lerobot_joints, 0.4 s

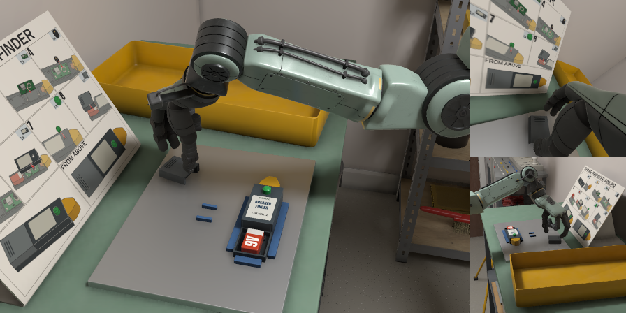R joints 10 25 83 -31 -88 56, 677 -200 64, 1 1 -100, 33 -94 0, 61, tips 19 16 148, 31 96 150, 8 96 150, -13 48 79. Torso joints 716. Camera 722 608 600, -15 -81 -56, -98 18 0
{"j1.pos": 9.8, "j2.pos": 25.3, "j3.pos": 83.4, "j4.pos": -31.2, "j5.pos": -88.4, "j6.pos": 56.1, "grip.pos": 53, "thumb_x.pos": 19.2, "thumb_y.pos": 15.7, "thumb_z.pos": 148.3, "index_x.pos": 30.9, "index_y.pos": 95.8, "index_z.pos": 149.9, "middle_x.pos": 7.9, "middle_y.pos": 95.8, "middle_z.pos": 149.8, "ring_x.pos": -13.5, "ring_y.pos": 48.1, "ring_z.pos": 79.4, "t1.pos": 716.1}

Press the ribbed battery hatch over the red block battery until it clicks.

{"j1.pos": 7.2, "j2.pos": 37.0, "j3.pos": 63.3, "j4.pos": -37.6, "j5.pos": -103.7, "j6.pos": 91.5, "grip.pos": 53, "thumb_x.pos": 19.2, "thumb_y.pos": 15.7, "thumb_z.pos": 148.3, "index_x.pos": 30.9, "index_y.pos": 96.2, "index_z.pos": 149.8, "middle_x.pos": 7.9, "middle_y.pos": 96.2, "middle_z.pos": 149.8, "ring_x.pos": -13.5, "ring_y.pos": 48.1, "ring_z.pos": 79.5, "t1.pos": 716.1}
